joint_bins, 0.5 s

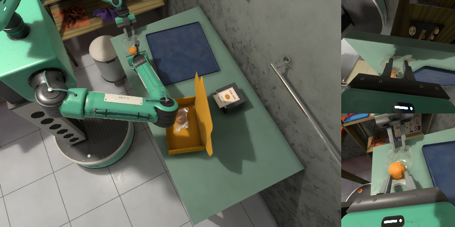R joints 78 29 -115 111 -123 15 11, 452 73 26, 5 78 -62, 100 -6 0, 36. L joints 39 59 -60 112 90 -61 -54, 475 201 17, -3 -59 -81, 100 -6 0, 29. Torso joints 615. Base. Camera 305 -747 1187, 15 33 -93, 91 -41 0

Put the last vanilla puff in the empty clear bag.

131 133 124 131 125 126 129 89 128 128 128 128 129 128 127 57 128 128 128 128
